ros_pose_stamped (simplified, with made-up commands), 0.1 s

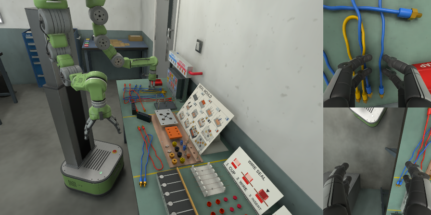R 406 -419 187, 0 0 -100, 82 57 0, 126, tips 18 -74 147, 18 74 147, -18 74 147, -18 -74 147. L 395 452 16, -3 0 -100, -24 97 1, 22, tips 19 19 146, 18 -19 146, -18 -20 147, -18 19 147. Base. Camera 801 -1021 756, -17 83 -52, 97 24 6
right_pose: {position: {x: 0.4060, y: -0.4194, z: 0.1869}, orientation: {x: 0.463, y: 0.886, z: -0.001, w: 0.000}}
right_gripper: {position: 0.1261}
right_thumb: {thumb_x: 0.0184, thumb_y: -0.0738, thumb_z: 0.1467}
right_index: {index_x: 0.0184, index_y: 0.0737, index_z: 0.1467}
right_middle: {middle_x: -0.0184, middle_y: 0.0737, middle_z: 0.1467}
right_ring: {ring_x: -0.0184, ring_y: -0.0736, ring_z: 0.1467}
left_pose: {position: {x: 0.3946, y: 0.4521, z: 0.0158}, orientation: {x: 0.120, y: -0.993, z: -0.001, w: 0.016}}
left_gripper: {position: 0.0224}
left_thumb: {thumb_x: 0.0187, thumb_y: 0.0194, thumb_z: 0.1464}
left_index: {index_x: 0.0184, index_y: -0.0190, index_z: 0.1462}
left_middle: {middle_x: -0.0184, middle_y: -0.0200, middle_z: 0.1465}
left_ring: {ring_x: -0.0184, ring_y: 0.0195, ring_z: 0.1465}
base: {forward: 0.0000, left: 0.0000, turn_left: 0.000}

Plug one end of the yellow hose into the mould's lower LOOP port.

right_pose: {position: {x: 0.4062, y: -0.4196, z: 0.1866}, orientation: {x: 0.463, y: 0.886, z: -0.001, w: 0.000}}
left_pose: {position: {x: 0.3951, y: 0.4517, z: 0.0182}, orientation: {x: 0.118, y: -0.993, z: 0.000, w: 0.018}}
left_gripper: {position: 0.0226}
left_thumb: {thumb_x: 0.0187, thumb_y: 0.0192, thumb_z: 0.1464}
left_index: {index_x: 0.0184, index_y: -0.0193, index_z: 0.1462}
left_middle: {middle_x: -0.0184, middle_y: -0.0201, middle_z: 0.1461}
left_ring: {ring_x: -0.0184, ring_y: 0.0192, ring_z: 0.1465}
base: {forward: -0.0001, left: -0.0001, turn_left: 0.000}
